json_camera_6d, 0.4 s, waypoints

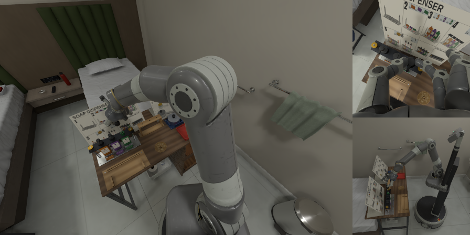R -363 11 732, -47 34 81, 53 -63 57, 14, tips 0 -19 175, 30 94 176, 0 18 177, -30 94 176. Base. Camera 823, 0 -68 -74
{"arm": {"position": [-0.363, 0.011, 0.732], "rotation": [-0.706, -0.697, -0.124, 0.525, -0.633, 0.569], "gripper": 0.014, "thumb": [0.000, -0.019, 0.175], "index": [0.030, 0.094, 0.176], "middle": [0.000, 0.018, 0.177], "ring": [-0.030, 0.094, 0.176]}, "base": [0.000, 0.000, 0.000]}

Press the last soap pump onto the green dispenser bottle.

{"arm": {"position": [-0.363, 0.058, 0.783], "rotation": [-0.700, -0.703, -0.125, 0.525, -0.626, 0.576], "gripper": 0.001, "thumb": [0.000, -0.002, 0.168], "index": [0.030, 0.095, 0.176], "middle": [0.000, -0.009, 0.165], "ring": [-0.030, 0.095, 0.176]}, "base": [0.000, 0.000, 0.000]}
